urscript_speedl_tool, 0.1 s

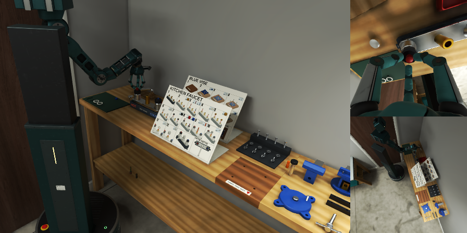R -224 638 1680, 0 100 0, -1 0 -100, 27, tips 0 -22 153, 18 11 152, -19 11 153. Base. Camera 791, 2 45 89, 100 -5 0

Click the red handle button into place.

speedl(in_tool([0.001, 0.002, -0.023, 0.00, 0.00, 0.00]), a=5)
rq_move(209)
set_thumb([0.000, 0.000, 0.000])
set_index([0.000, 0.000, 0.000])
set_middle([0.000, 0.000, 0.000])
set_base([0.000, 0.000, 0.00])
